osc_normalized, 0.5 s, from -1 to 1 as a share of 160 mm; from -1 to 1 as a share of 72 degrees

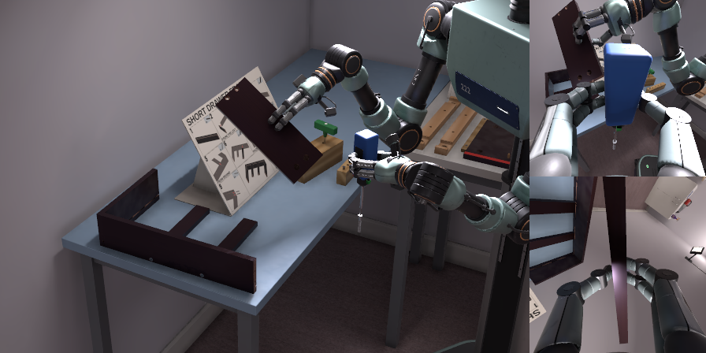R 583 -207 370, 87 15 -47, 24 71 67, 8, tips 0 -12 144, 12 13 146, -12 13 146. L 462 -5 345, 5 -97 -23, -100 -6 1, 35, tips 0 29 146, 12 -23 144, -12 -23 144. Base. Camera 1414 1362 1270, -39 -77 -51, -89 45 0

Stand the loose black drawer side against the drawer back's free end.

[0.001, -0.001, -0.001, 0.000, 0.000, 0.000, 1.00, 0.000, 0.000, 0.000, 0.000, 0.000, 0.000, 0.000, 0.000, 0.000, 0.001, -0.001, 0.000, 0.000, 0.000, 0.000, 0.68, 0.000, 0.000, 0.000, 0.000, 0.000, 0.000, 0.000, 0.000, 0.000, 0.000, 0.014, 0.032]
